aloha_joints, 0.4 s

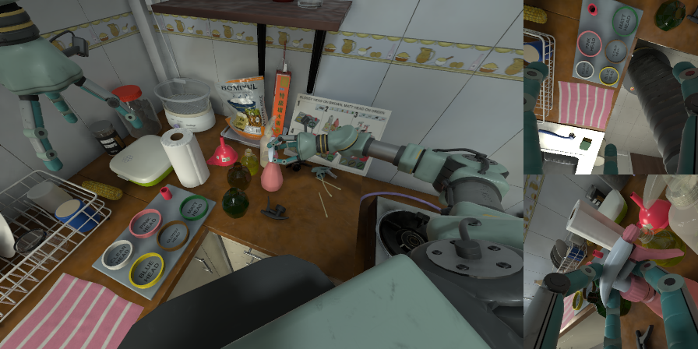R joints 44 66 -59 93 -46 35 -93, 565 -276 204, 55 77 -33, -13 -31 -94, 38, tips 0 -18 149, 25 21 153, -24 18 152. L joints 121 29 -99 87 -105 121 -74, 506 147 443, 0 0 -100, 0 -100 0, 142, tips 0 82 147, 71 -41 147, -71 -41 147. Torso joints 499. Base. Head -23 49. Camera 98 -32 671, 60 -26 -75, -39 -92 0
[2.105, 0.498, -1.725, 1.510, -1.835, 2.109, -1.287, 1.00, 0.000, 0.082, 0.147, 0.071, -0.041, 0.147, -0.071, -0.041, 0.147, 0.762, 1.147, -1.034, 1.620, -0.798, 0.611, -1.630, 0.26, 0.000, -0.018, 0.149, 0.025, 0.021, 0.153, -0.024, 0.018, 0.152, 0.499, 0.000, 0.000, 0.000, -0.403, 0.850]

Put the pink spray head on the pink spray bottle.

[2.105, 0.498, -1.725, 1.510, -1.835, 2.109, -1.286, 1.00, 0.000, 0.082, 0.147, 0.071, -0.041, 0.147, -0.071, -0.041, 0.147, 0.713, 1.134, -0.986, 1.594, -0.749, 0.640, -1.697, 0.16, 0.000, -0.004, 0.143, 0.020, 0.010, 0.150, -0.021, 0.011, 0.151, 0.499, 0.000, 0.000, 0.000, -0.402, 0.850]
